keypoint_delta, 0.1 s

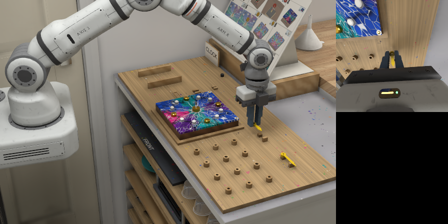R 242 889 1450, -1 100 0, 92 0 39, 14. Base. Camera 952, -1 51 86, 100 2 0

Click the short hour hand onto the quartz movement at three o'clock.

R452482528512501504486501494 B500500500
